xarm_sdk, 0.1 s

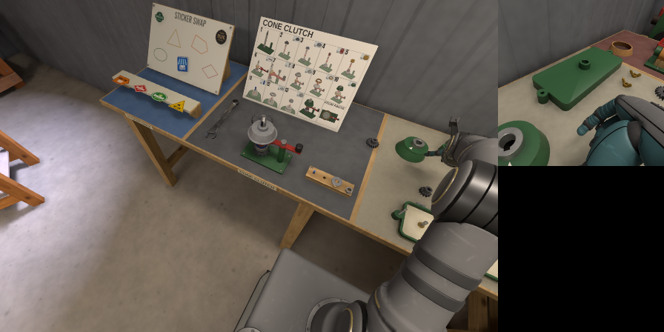R 640 -107 905, 47 34 -82, 30 -93 -21, 29, tips 13 11 104, 13 68 105, 5 36 62. Base. Camera 1 198 1458, 48 28 -83, 50 -87 0
arm.set_servo_cartesian([639.8, -106.7, 905.1, -165.6, -32.6, 10.0])
arm.set_gripper_position(301)
arm.move_thumb(13.0, 10.9, 104.3)
arm.move_index(12.6, 67.8, 105.2)
arm.move_middle(5.5, 36.3, 62.0)
base.move(0.0, 0.0, 0.0)

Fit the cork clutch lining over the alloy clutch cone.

arm.set_servo_cartesian([639.6, -108.0, 905.1, -165.4, -32.6, 9.9])
arm.set_gripper_position(300)
arm.move_thumb(12.8, 10.5, 104.3)
arm.move_index(12.6, 67.6, 105.2)
arm.move_middle(5.5, 36.2, 62.0)
base.move(9.1, -35.8, 0.0)
